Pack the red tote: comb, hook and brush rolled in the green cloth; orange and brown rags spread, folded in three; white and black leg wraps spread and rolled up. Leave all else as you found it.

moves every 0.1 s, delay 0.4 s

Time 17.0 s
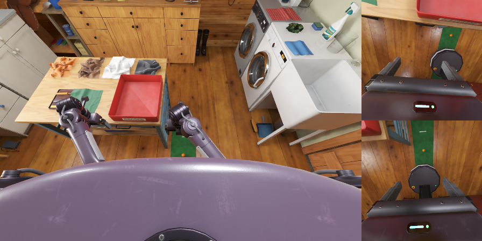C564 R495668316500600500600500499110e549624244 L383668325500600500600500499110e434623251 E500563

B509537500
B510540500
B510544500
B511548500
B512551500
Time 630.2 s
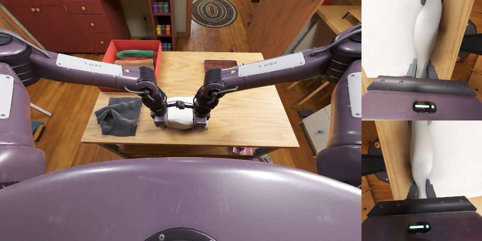C563 R514650322486599498501502600019e585544312 L481650324514599498499498400023e409545313 E500563

R500500504486500500500 L500500503486500500497
R500499503486500500500 L500500502485500501500
R500499503485500500497 L500499502485500501500
R500499503485500500500 L500499502485500500500e514498505
R500500503486500499500 L500500502486500500500
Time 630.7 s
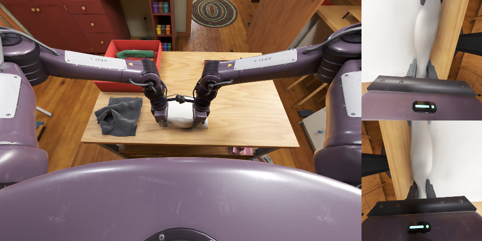C563 R514649323486596478501523597019e581546314 L480649325514596477499477403023e414547315 E500563

R500500502486500499497 L500500503486500500500
R500500502486500500500 L500500502486500500500
R500500504486500500500 L500500502486500500497
R501501504486500500500 L500500502486500500500
R501501503487500500500e473501503 L499501503487500501500
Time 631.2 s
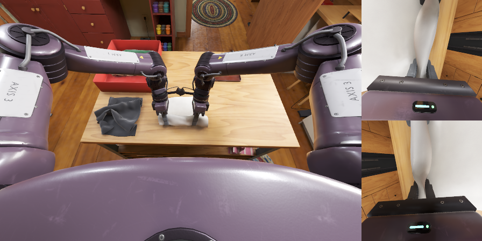C563 R514647324486587453501548588015e570548317 L480648325513587452499452412021e425548318 E500563

R500501504487500500500 L500502504487500501500
R500502505488500499500e468503499 L501502504488500500500e529503499
R499503504491500499500 L500502503492500500500e511499500
R500501504496500500500
hold
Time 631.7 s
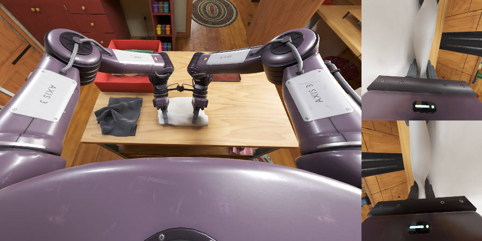C563 R514648325485572432501569573015e551554319 L480648326513572432500431427020e446554319 E500563

hold
hold
L500503504
R500502503500500500508 L500503504499500500503
R500501504 L500502504
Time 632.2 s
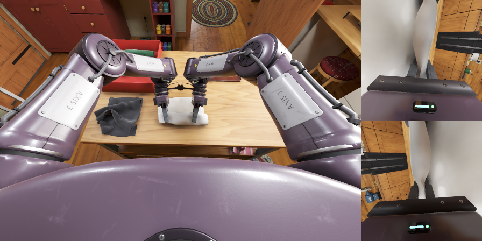C563 R514646325485565426500575566015e544553318 L481646326513566426499425434020e451553319 E500563

R500500505500500500519 L500501505501500500514
R500500505501500500500 L500500505
L499501505
hold
hold
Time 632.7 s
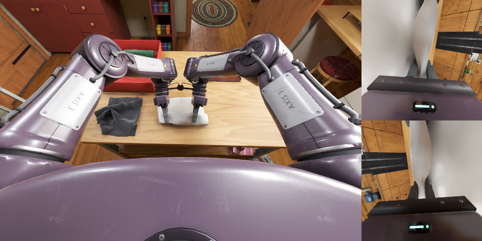C563 R514646326485566426500575566015e544553318 L481646326513565425499425434031e451553319 E500563

hold
R500502505501501500500 L500502505501499500500
R500501509502501500500 L500501509503499500500
R500500513503500500500 L500501513504500500500
R500501514504500500500 L500501514504500500500
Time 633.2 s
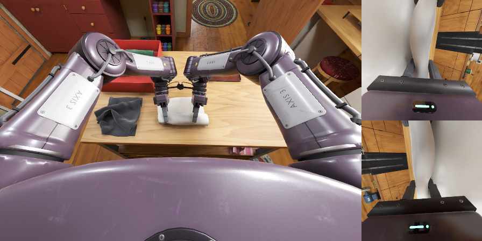C563 R514645326485566427500574567034e545552319 L480645327513566426499426433034e451552319 E500563

R500501514505500500500 L500501514504500500500
R500501513504500500500 L500500514504500500500
R500500514505500500504 L500500514505500500503
R500498516508500499500 L500499516508500500500
R500496518510500499506 L500497518510500500506
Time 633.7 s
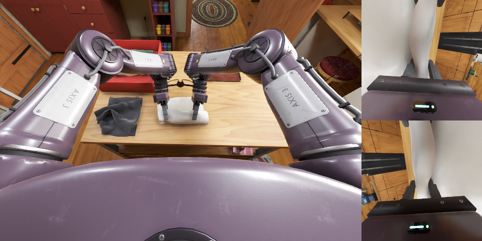C563 R514644330485571431501570572034e546551319 L481645331514571431499430428034e449551319 E500563

R499496519511500500500 L500495519511500500500
R500495518511500500508 L500494518511500501500
R500491514511500500500 L500491514511500500500
R500488510511500500500 L500488510511500500504
R500486509511500500500 L500487509511500500500
